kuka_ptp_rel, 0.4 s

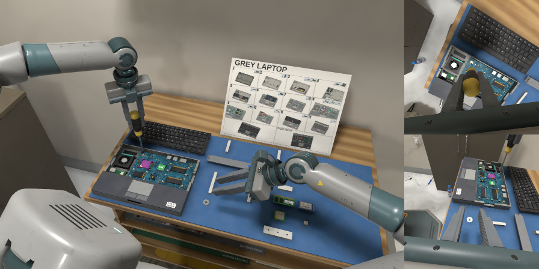R joints 84 75 -87 131 -66 42 -35, 467 -183 940, 15 78 -61, 98 -19 -1, 32. L joints 120 20 -117 86 120 -78 82, 649 100 1003, 0 0 -100, 45 -89 0, 29. Torso joints 608. Base. Camera -56 -180 1696, 69 6 -72, 8 -100 0

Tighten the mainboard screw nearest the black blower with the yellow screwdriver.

R: PTP_REL {A1 -0.05, A2 -0.05, A3 -0.05, A4 -0.01, A5 -0.09, A6 -0.06, A7 0.02}
L: PTP_REL {A1 1.00, A2 -0.67, A3 -2.91, A4 0.84, A5 1.27, A6 2.93, A7 17.01}
L: GRIP(19.6)
